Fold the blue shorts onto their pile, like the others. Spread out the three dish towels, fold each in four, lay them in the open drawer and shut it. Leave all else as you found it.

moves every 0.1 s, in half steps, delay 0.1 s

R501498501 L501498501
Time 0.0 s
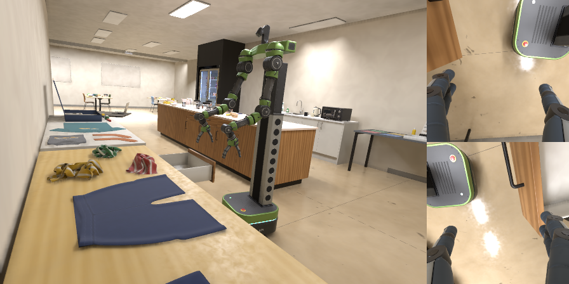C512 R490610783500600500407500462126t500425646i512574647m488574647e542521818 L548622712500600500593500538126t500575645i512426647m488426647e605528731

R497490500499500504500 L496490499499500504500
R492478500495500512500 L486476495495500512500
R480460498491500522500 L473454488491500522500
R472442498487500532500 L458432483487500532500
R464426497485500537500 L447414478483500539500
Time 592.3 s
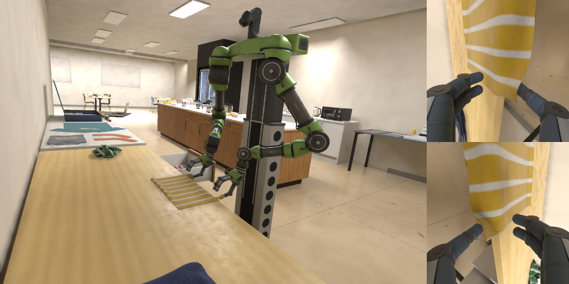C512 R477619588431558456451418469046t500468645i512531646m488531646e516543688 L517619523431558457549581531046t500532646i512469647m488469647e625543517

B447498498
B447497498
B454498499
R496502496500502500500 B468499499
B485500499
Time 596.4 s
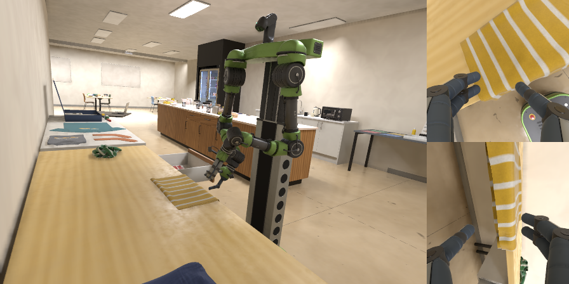C512 R504626575419530450474405484074t500454645i512545646m488545646e526559677 L502600529455584469494532595054t500536646i512465647m488465647e609563558

R498504460496498507500t500498500i500502500m500502500 L415494492529468489500
R493504464496498507500 L412498498528470485500
R490504466495500506500 L409500501526470480500t500501500m500499500
R489504468495500506500 L408502503526470478500
R487502469496500504500t500499500i500501500m500501500 L408502503526470475500
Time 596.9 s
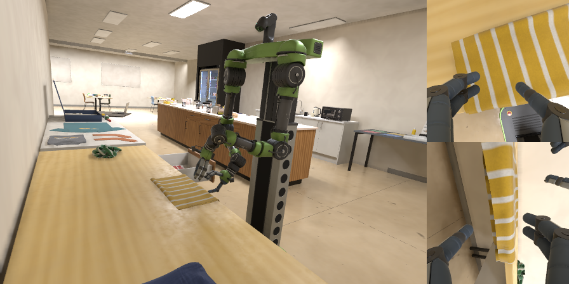C512 R503627566418524448479403487078t500452645i512547646m488547646e528561669 L485600528468592478476515596055t500537646i512464647m488464647e587564550

R487502469497500506500 L408502503526470475500
R487502469497500506500t500498500i500502500m500502500 L408502503526472475500i500499500m500499500
R487502469497500506500 L408502503524470476500
R489502471497500506500t500499500 L411502502523472478500
R490502475 L424502503520474481500
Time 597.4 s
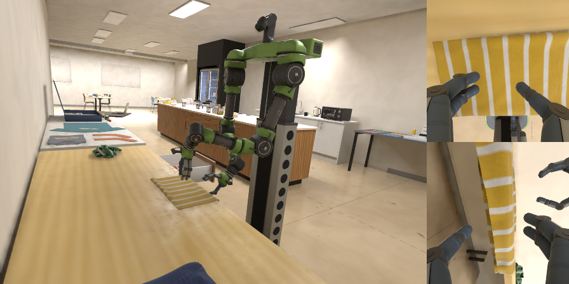C512 R500628560417520448483402489081t500450645i512548646m488548646e530562664 L467601529489599490458504591056t500537646i512464647m488463646e563559543

R492502479497500503500 L439500504516480485500
L462500503511488491500
hold
L496498502501498499500
hold
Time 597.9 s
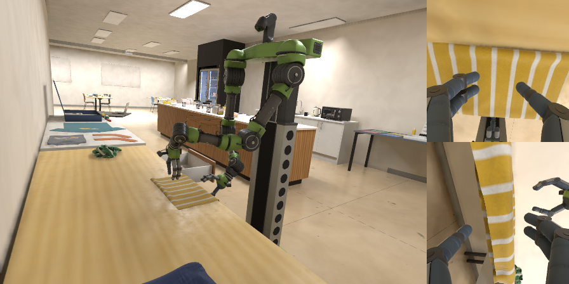C512 R498628556417518448485402491081t500450645i512549646m488549646e531563660 L456602530500600500447500585057t500537646i512464647m488463646e548553539

hold
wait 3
R503498500
L504498501
R504498501
hold
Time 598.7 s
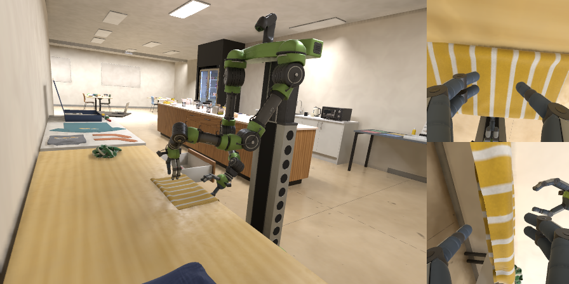C512 R498628556417518448485402491081t500450645i512549646m488549646e531563660 L456601530500600500447500585057t500537646i512464647m488463646e548552539

hold
hold
R491498495
R481498488
R468498479
R458498472
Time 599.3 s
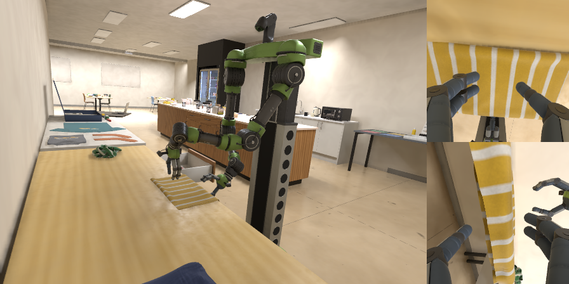C512 R497628555417518448485402491081t500450645i512549646m488549646e532563659 L456601530500600500447500585057t500537646i512464647m488463646e548553539

R449500467
R449498464t500501500i500499500m500499500
R458496472t500505500i500496500m500496500
R472492480t500504500
R488490492t500507500i500495500m500495500
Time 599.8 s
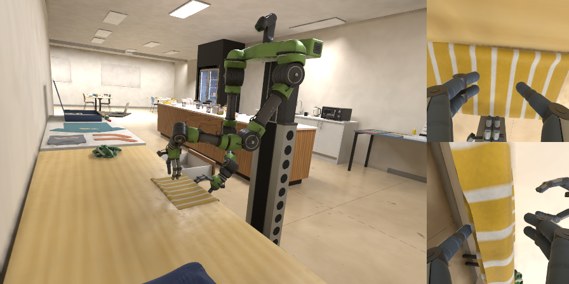C512 R488628550417518448485402491079t500452645i512548646m488548646e533564655 L456601530500600500447500585057t500537646i512464647m488463646e548553539

R500490500t500515499i500488500m500488500
R512490508t500503500i500497500m500498500
R519492512t500510499i500491500m500491500
R522492515t500498500i500499500m500499500
R523492516t500501500i500497500m500497500
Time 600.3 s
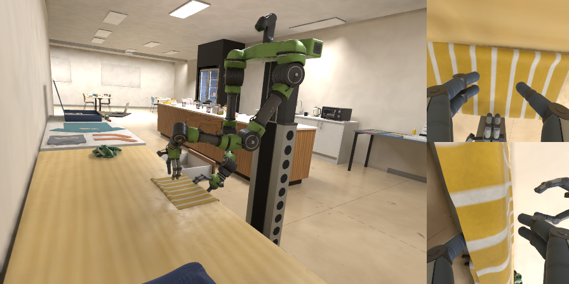C512 R488626549417518448485402491059t500463645i512539646m488539647e534564655 L456601530500600500447500585057t500537646i512464647m488463646e548553539

R526492516m500499500
R526492516t500503501i500496500m500496500
R522492515t500507500i500495500m500495500
R517490511t500503500i500497500m500497500
R513488507t500504500i500497500m500496500
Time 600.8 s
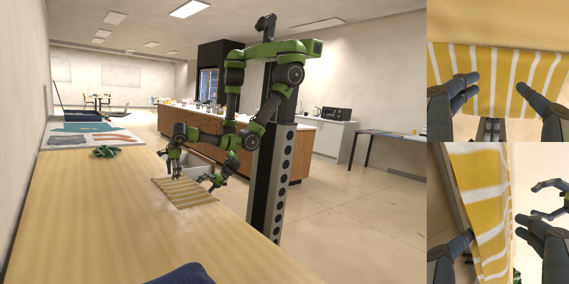C512 R492625552417518448485402491051t500466645i512534647m488534647e533563659 L456601530500600500447500585057t500537646i512464647m488463646e548553539

R509488505t500512497i500490498m500490498
R509488505t500504500i500495500m500495500
R507490504t500503500i500497500m500497500
R507490504t500510498i500492499m500492499
Rt500503501i500496501m500496501
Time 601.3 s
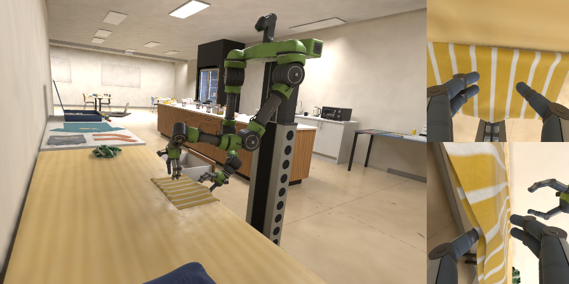C512 R494623553417518448485402491036t500474645i512527646m488527646e532563660 L456601530500600500447500585057t500537646i512464647m488463646e548553539

R503492503t500502502i500496501m500496501
Rt500502500i500498500m500498500
R503492500t500514495i500489497m500489497
R503494500t500503499i500498499m500497499
Rt500508497i500493498m500492498
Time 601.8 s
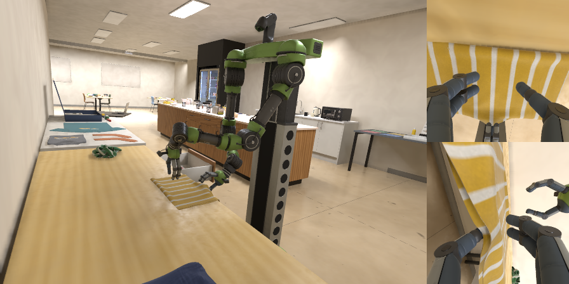C512 R494622554417518448485402491019t500483644i512519646m488519646e532563661 L456601530500600500447500585057t500537646i512464647m488463646e548553539

Rt500494503i500503502m500503502
R501498501t500502500i500498500m500498500
Rt500497503i500500502m500500502
R503498503t500504499i500496499m500496499
Rt500512495i500490496m500489496
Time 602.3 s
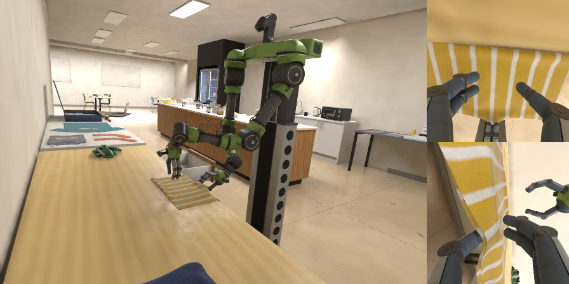C512 R495621554417518448485402491013t500485644i512516646m488515646e532563661 L456601530500600500447500585057t500537646i512464647m488463646e548553539

Rt500501500i500499500m500499500
Rt500505498i500495499m500495499
Rt500495503i500503502m500503502
Rt500505499i500495499m500495499
R503500500t500513494i500490496m500489496
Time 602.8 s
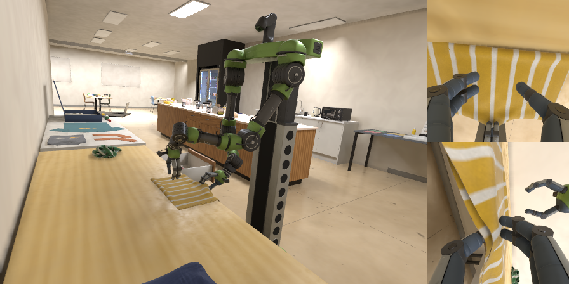C512 R495621554417518448485402491004t500490643i512511645m488510645e532563661 L456601530500600500447500585057t500537646i512464647m488463646e548553539

Rt500522488i500483492m500482492
Ri500484493m500483492
Rt500519489i500485493
hold
R503500503i500485493m500483492
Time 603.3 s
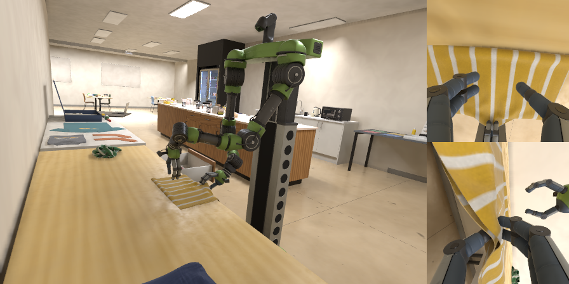C512 R495621554417518448485402491000t500494642i512507644m488507645e532563661 L456601530500600500447500585057t500537646i512464647m488463646e548553539

hold
hold
hold
hold
hold
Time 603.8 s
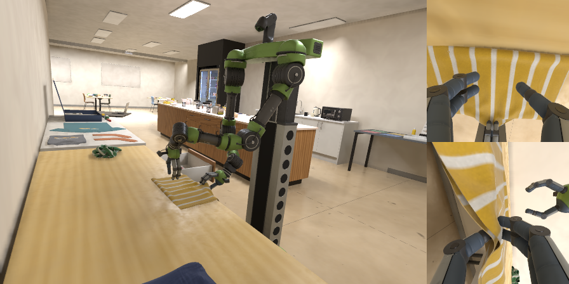C512 R495622554417518448485402491000t500494642i512507644m488507645e532563661 L456601530500600500447500585057t500537646i512464647m488463646e548553539

hold
hold
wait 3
R501490499501500499500 L503502500
R500478497503500497500 L501508499
R497462497503500494500 L503514497
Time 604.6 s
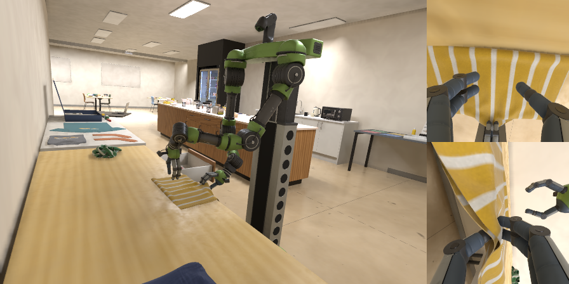C512 R495621554417518448484402490000t500494642i512507644m488507645e532563662 L456602530500600500447500585057t500537646i512464647m488463646e548553539

R496452496505500491500 L504518496
R494444495507500490500 L504522496
R494440495507500490500 L505524494
R494440495507500490500 L504524493
R494440495507500490500 L504522493
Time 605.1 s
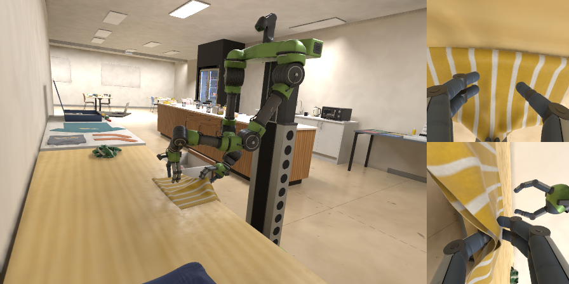C512 R494612553418525449479403487000t500494642i512507644m488507645e532563663 L457606529500600500447500585057t500537646i512464647m488463646e549553539

R497448494505500491500 L503520494
R497458494 L504516496
R500474497503500497500
R500486500
hold
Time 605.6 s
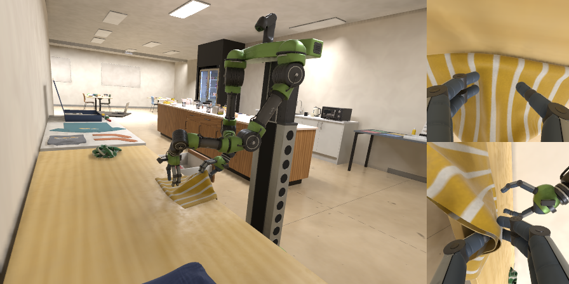C512 R493603552419531449474405484000t500494642i512507644m488507645e533563663 L457609528500600500447500585057t500537646i512464647m488463646e549553538

hold
hold
hold
hold
hold
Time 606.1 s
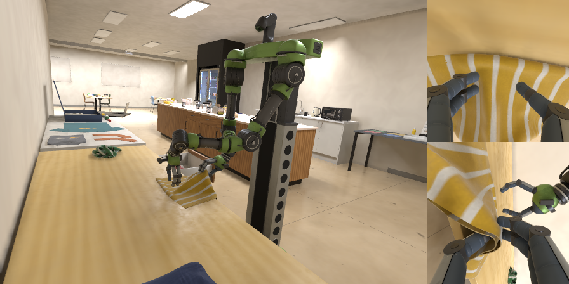C512 R493603552419531450474405483000t500494642i512507644m488507645e533563663 L457609528500600500447500585057t500537646i512464647m488463646e549553538

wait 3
R501494499 L500504500
R500490497 L501512499
R498484496 L503522497499500499500
R497482497 L503528494
R497482497 L501530496
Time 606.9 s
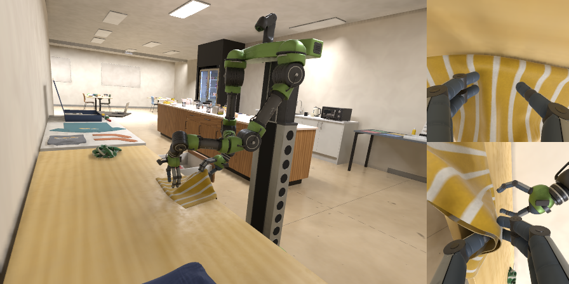C512 R492601551419531449474405483000t500494642i512507644m488507645e533563663 L457612527501600499447501585057t500537646i512464647m488463646e548553538

R497484497 L503530497499500499500
R499488499 L501528499
L503524500
L503522500
L503520500
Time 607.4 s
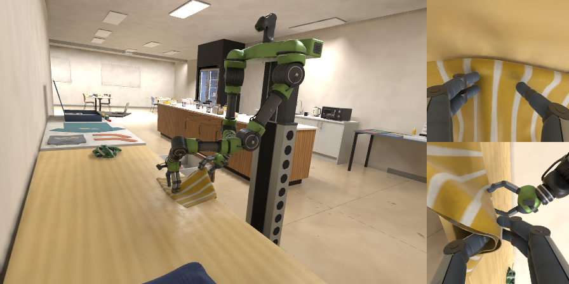C512 R492599551419531450474405483000t500494642i512507644m488507645e534563663 L457618526501600499447502585057t500537646i512464647m488463646e548552538

L501518501
L501514501
L501508501
Lt500501500
hold
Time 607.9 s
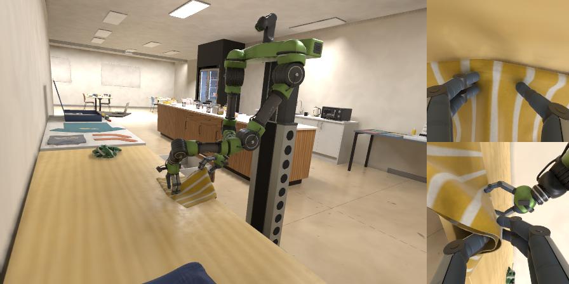C512 R492599551419531450474405483000t500494642i512507644m488507645e534563663 L457620527501600499447501585056t500537645i512463647m488463646e547552538

Lt500502500
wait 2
Lt500498500i500502500m500502500
Lt500492499i500506499m500506499
Lt500483497i500513498m500513498
Lt500474493i500520496m500520496
L503504500499500499500t500476493i500520496m500519496
Lt500486495i500513497
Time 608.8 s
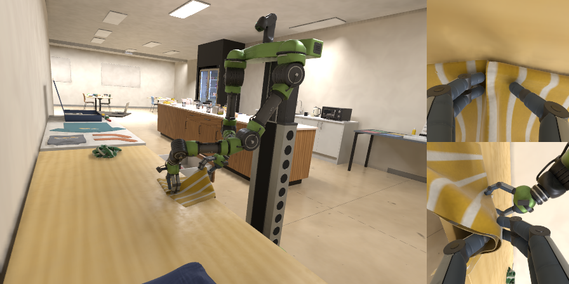C512 R492599551419531450474405483000t500494642i512507644m488507645e534563663 L457620526501600499447502585029t500521642i512475645m488475645e547552538

L501498501t500499501i500502500m500503500
Lt500512506i500493503m500493503
Lt500518507i500487504m500488504
Lt500514505i500491503m500491503
L503502500499500499500t500510503i500493502m500493502
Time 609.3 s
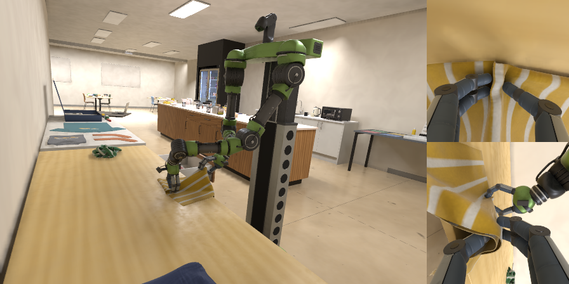C512 R492599551419531450474405483000t500494642i512507644m488507645e534563663 L457620526501600498447502585021t500518643i512480645m488480645e547552538

Lt500504502i500497501m500498501
Lt500498500i500502500m500503500
L503504503t500492498i500508498m500508498
Lt500484494i500514496m500514496
L503504500497500500500t500477490i500519494m500519494
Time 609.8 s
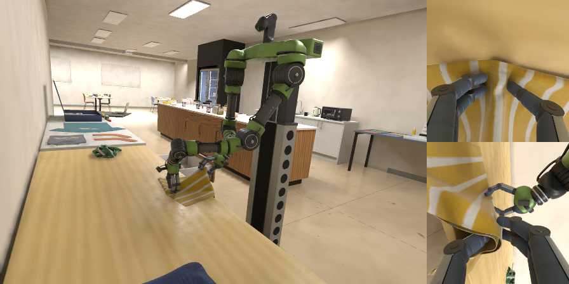C512 R492599551419531450474405483000t500494642i512507644m488507645e534563663 L457620527502600498447503585022t500519643i512479645m488479645e547552538

Lt500481492i500516495m500516495
L501498501497500500500t500490496
Lt500494499i500508498m500508498
L501500501499500499500t500495500i500507499
Li500507498
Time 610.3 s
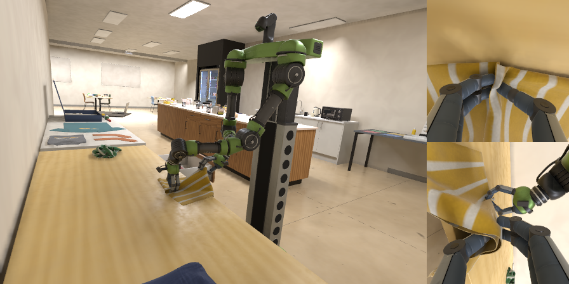C512 R492599551419531450474405483000t500494642i512507644m488507645e534563663 L457621527502600497447504585001t500507639i512488643m488488644e547552538

L503500500499500499500t500491497i500510497m500510497
Li500511496m500511496
L503502500499500499500m500511497
L501502501t500493498i500509497m500509497
Lt500490496i500511496m500511496
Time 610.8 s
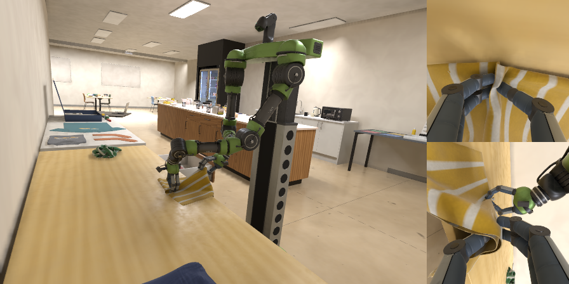C512 R492599551419531450474405483000t500494642i512507644m488507645e534563663 L457620526503600496447505585001t500506641i512488645m488488645e547552538

Lt500484492i500517493m500517493
L503504500t500483491i500518492m500518492
hold
Lt500482491
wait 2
Lt500482490
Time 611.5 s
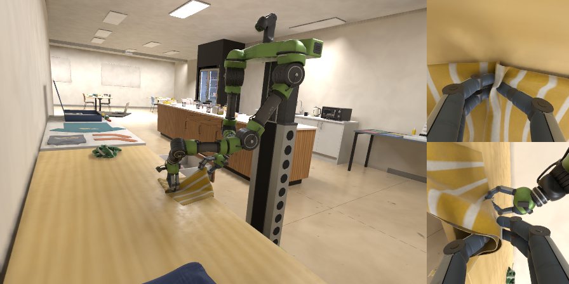C512 R492599551419531450474405483000t500494642i512507644m488507645e534563663 L457620527503600496447505585001t500506641i512488645m488488645e547552538

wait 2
R503496500 L503496500500500503500
R504494501 L503484500
R507492501 L503466500500500506500
R510490504 L501450501500500508500i500519491
R510488504 L501440501500500508500
R510488504 L501436501502500510500
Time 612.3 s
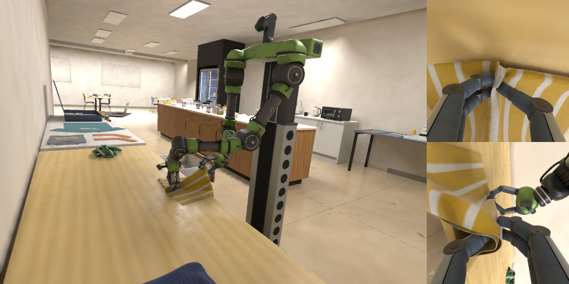C512 R492598551419531449474405483000t500494642i512507644m488507645e533563663 L457617526501600496447504585000t500506641i512488645m488489645e549553539

R510486504 L501434501500500508500
R510482504 L501432501500500508500
R507464504 L501424501498500509500
R506444503 L501414501496500510500
R506426503 L503408503496500510500
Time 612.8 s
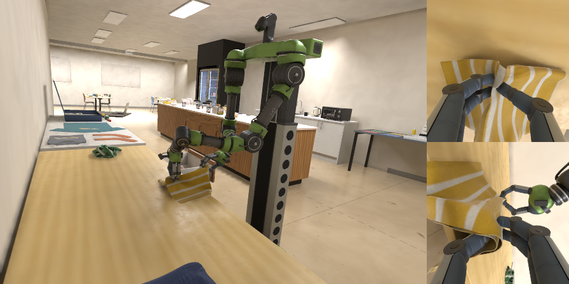C512 R494595552419531450474405483000t500494642i512507644m488507645e533563663 L457604527494600496447501585000t500506641i512488645m488489645e552554539

R506420503 L503406503495500509500
R506418503 L504406504495500509500
R506418503 L503404503495500509500
R506416503 L503404503495500509500
R506418503 L503406503493500510500
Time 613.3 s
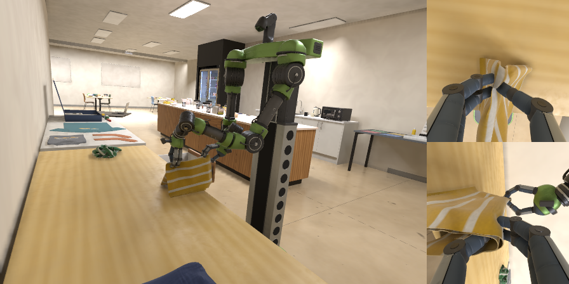C512 R495579552420531449474405483000t500494642i512507644m488507645e533563661 L457584527487599492447500585000t500506641i512488645m488489645e552555540

R504428501 L503418503
R504444501 L503434503495500506500
R504464501 L503458503
hold
R501492501
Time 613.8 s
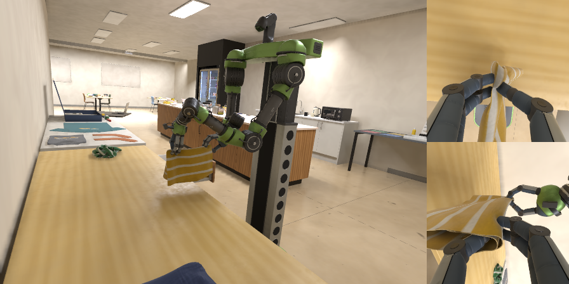C512 R495568552420531449474405483000t500494642i512507644m488507645e533563658 L457571527483598489447500585000t500506641i512488645m488489645e550554540

L503496500
hold
hold
hold
hold
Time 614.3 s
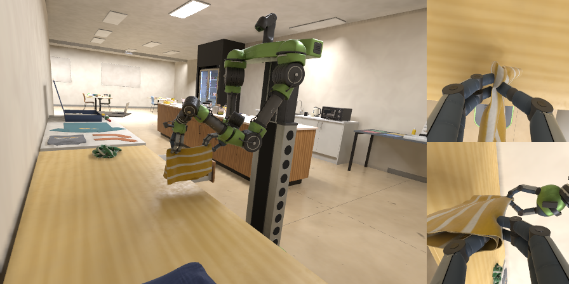C512 R495567552419531449474405483000t500494642i512507644m488507645e533563658 L457570527483598489447500585000t500506641i512488645m488489645e550554540

hold
hold
hold
hold
hold
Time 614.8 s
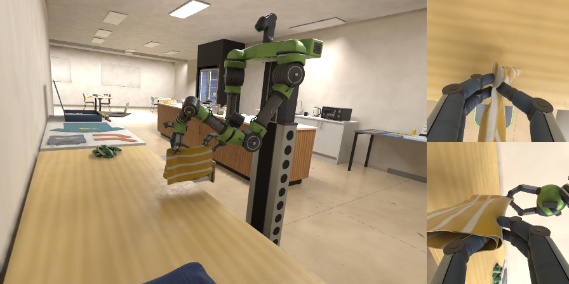C512 R495567552419531450474405483000t500494642i512507644m488507645e533563658 L457570527483598489447500585000t500506641i512488645m488489645e550554540

hold
hold
hold
B502500496
B505499490
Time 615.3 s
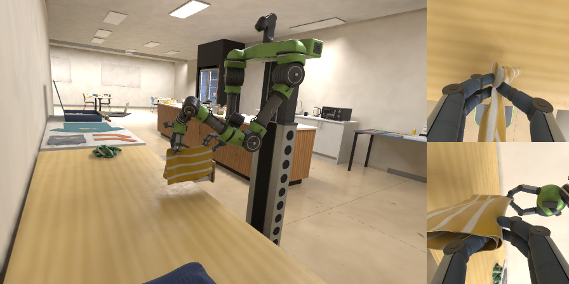C512 R495567552419531450474405483000t500494642i512507644m488507645e533563658 L457570527483598489447500585000t500506641i512488645m488489645e550554540

B508498482
B512498475
B516497468
B520496461
B522495454
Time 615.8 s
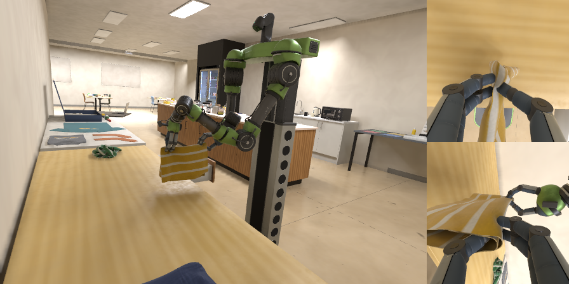C512 R486567558415531456473405486000t500494642i512507644m488507645e531563660 L445570535482598490454500589000t500506641i512488645m488489645e537554541

B525495447
B528494441
B531493436
B533492431
B535492427
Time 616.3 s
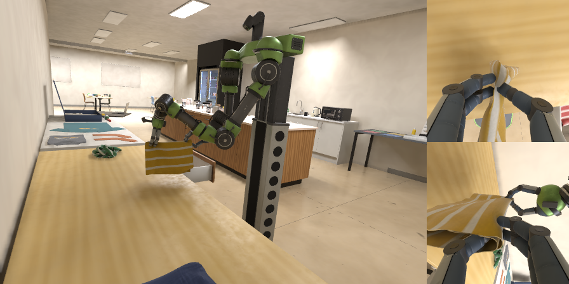C512 R463567574408531475470405491000t500494642i512507644m488507645e529563665 L419570560480598494473500596000t500506641i512488645m488489645e508554547

B537492423
B539491419
B540490416
B541490414
B542490413
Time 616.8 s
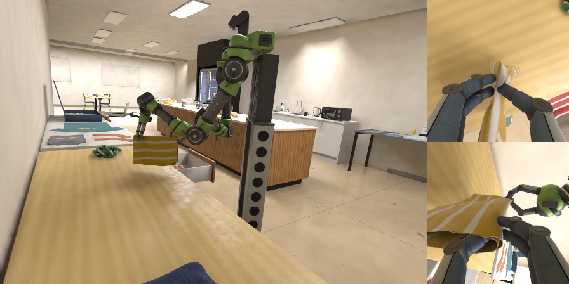C512 R438567603405531502469405500000t500494642i512507644m488507645e527563672 L392570602480598500501500600000t500506641i512488645m488489645e474554565

L503498503 B542489412
B542489411
B542489412
B542490413
B541490415
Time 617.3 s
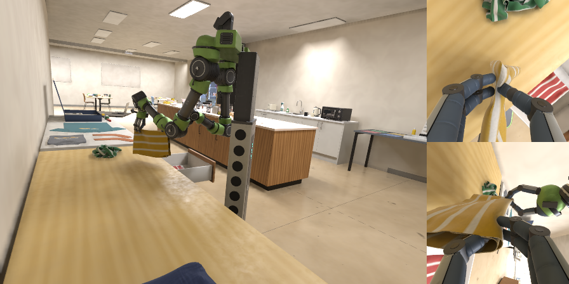C512 R423567638409531529470405509000t500495642i512507644m488507645e527563679 L378570651480598506530500595000t500506641i512488645m488489645e449554589

B540491417
B538491420
B536491423
B534492427
B533493432
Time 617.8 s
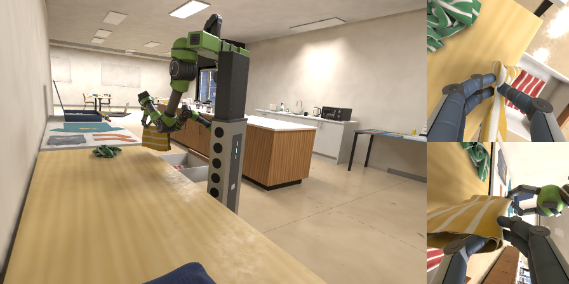C512 R418567678422531554474405517000t500495642i512507644m488507645e530563686 L379570703483598511556500583000t500506641i512488645m488489645e428554623

B530493438
B527494443
B524495449
B522496456
B518496463
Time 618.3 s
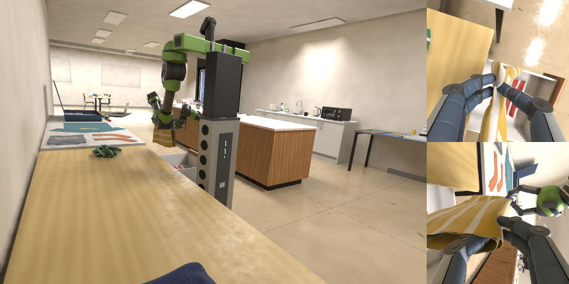C512 R422567709436531571479405523000t500495642i512507644m488507645e533563691 L391570743486598515574500567000t500506641i512488645m488489645e419554655

B515497470
B511498476
B508499484
B504499492
hold
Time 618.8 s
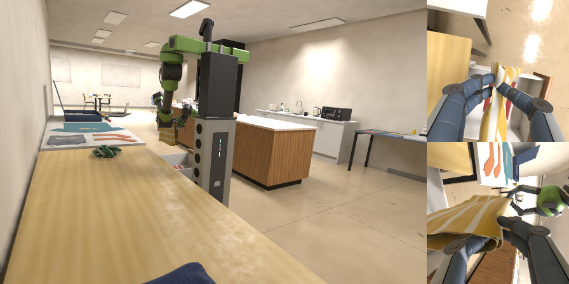C512 R426567721443531576481405525000t500495642i512507644m488507645e535563693 L398570757487598516580501560000t500506641i512488645m488489645e418554665

hold
hold
hold
hold
hold
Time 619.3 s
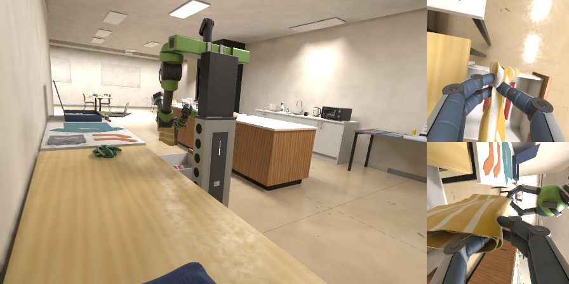C512 R426567721443531576481405525000t500495642i512507644m488507645e535563693 L398570757487598516580500560000t500506641i512488645m488489645e418554665

hold
hold
hold
hold
hold
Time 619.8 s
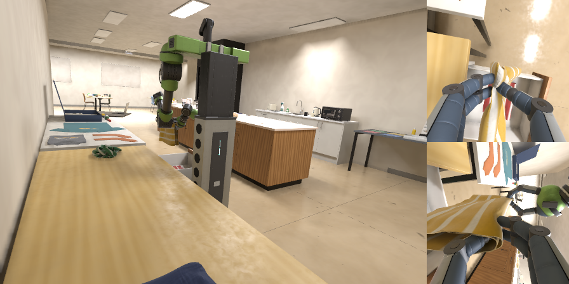C512 R426567721443531576481405525000t500495642i512507644m488507645e535563693 L398570757487598516580500560000t500506641i512488645m488489645e418554665

hold
hold
hold
hold
hold
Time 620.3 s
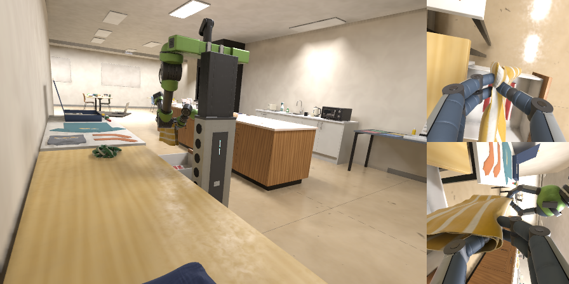C512 R426567721443531576481405525000t500495642i512507644m488507645e535563693 L398570757487598516580500560000t500506641i512488645m488489645e418554665

hold
hold
hold
hold
hold
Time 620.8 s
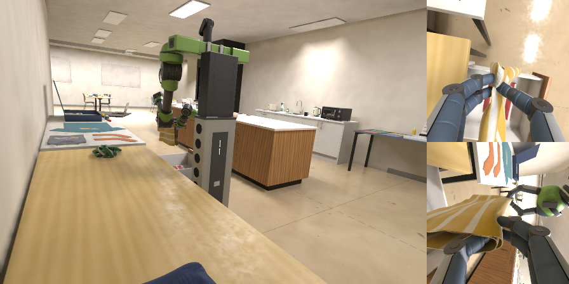C512 R426567721443531576481405525000t500495642i512507644m488507645e535563693 L398570757487598516580500560000t500506641i512488645m488489645e418554665

hold
hold
hold
hold
hold
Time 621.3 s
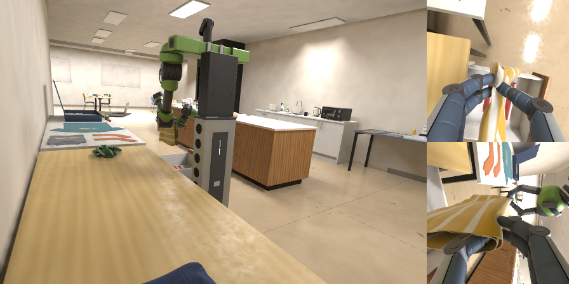C512 R426567721443531576481405525000t500495642i512507644m488507645e535563693 L398570757487598516580500560000t500506641i512488645m488489645e418554665

hold
hold
hold
hold
hold
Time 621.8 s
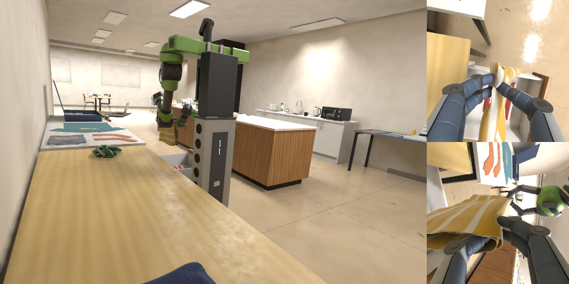C512 R426567721443531576481405525000t500495642i512507644m488507645e535563693 L398570757487598516580500560000t500506641i512488645m488489645e418554665

hold
hold
hold
hold
hold
